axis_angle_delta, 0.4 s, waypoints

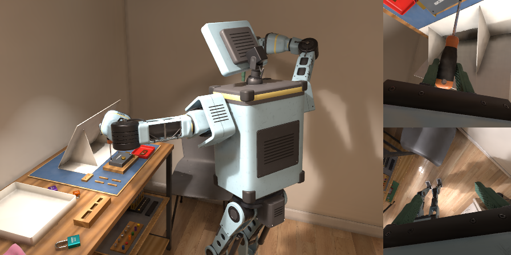R 435 -363 1259, 0 0 -100, 0 -100 0, 110. L 480 506 1072, 81 -8 -58, 9 100 -1, 33. Base. Camera -920 920 1728, 77 -50 -40, -53 -85 3

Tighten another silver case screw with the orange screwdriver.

right position: 0.0 0.1 0.1
left position: -0.1 0.1 -0.5; rotation: -0.01 0.02 -1.00 14.4; gripper: 0.1
base: 0.0 0.0 0.0
